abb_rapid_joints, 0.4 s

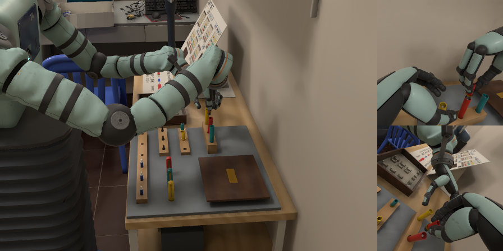R joints 58 18 -27 71 96 -92 -14, 552 -9 125, 2 8 -100, 17 98 8, 2, tips 13 33 104, 20 49 105, 5 45 105. L joints 31 22 -21 93 66 -55 60, 552 46 102, 0 -82 -57, -100 0 0, 36, tips 12 -15 104, 20 -63 105, 5 -64 105. Torso joints 285. Base. Camera 391 -1082 661, 8 87 -48, 100 -9 0
T_ROB_R: MoveAbsJ [57.7,18.5,-27.5,71.5,96.2,-92.2,-14.1], vmax, fine, tool0;
T_ROB_R: g_MoveTo 1.8;
T_ROB_R: Set_thumb [13.5,32.6,104.3];
T_ROB_R: Set_index [19.6,49.1,104.9];
T_ROB_R: Set_middle [5.2,44.9,105.1];
T_ROB_L: MoveAbsJ [31.0,22.3,-20.9,92.8,66.2,-55.3,59.7], vmax, fine, tool0;
T_ROB_L: g_MoveTo 35.9;
T_ROB_L: Set_thumb [12.5,-15.0,104.5];
T_ROB_L: Set_index [19.8,-63.4,105.3];
T_ROB_L: Set_middle [5.0,-63.7,105.5];
Set_torso [285.2];
Set_base [0.0,0.0,0.0];

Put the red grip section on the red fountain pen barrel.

T_ROB_R: MoveAbsJ [60.4,16.9,-23.9,59.0,108.2,-97.7,-30.5], vmax, fine, tool0;
T_ROB_R: g_MoveTo 0.0;
T_ROB_R: Set_thumb [14.0,39.8,102.1];
T_ROB_R: Set_index [18.8,45.0,103.6];
T_ROB_R: Set_middle [5.4,41.9,103.7];
T_ROB_L: MoveAbsJ [31.3,18.7,-22.6,89.5,62.3,-52.6,58.6], vmax, fine, tool0;
T_ROB_L: g_MoveTo 26.3;
T_ROB_L: Set_thumb [12.5,-20.2,104.5];
T_ROB_L: Set_index [19.8,-58.2,105.3];
T_ROB_L: Set_middle [5.0,-58.5,105.5];
